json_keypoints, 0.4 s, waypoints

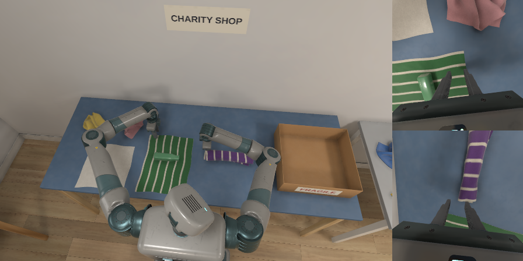R 617 -49 932, 22 -1 -98, -98 -1 -22, 45. L 685 289 902, 0 0 -100, 100 0 0, 39. Base. Camera -100 -79 2245, 53 7 -85, 11 -99 -2
{"right": {"points": [590.8, -48.4, 1048.6, 648.8, -49.0, 938.6, 585.5, -49.4, 924.4]}, "left": {"points": [684.0, 289.0, 1022.5, 714.0, 289.5, 902.6, 655.2, 289.3, 902.4]}, "base": [0.0, 0.0, 0.000]}

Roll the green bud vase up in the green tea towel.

{"right": {"points": [623.7, 4.1, 1049.6, 671.6, 3.5, 935.0, 608.3, 3.2, 926.3]}, "left": {"points": [684.2, 289.2, 1022.2, 714.1, 289.8, 902.4, 655.3, 289.6, 902.1]}}
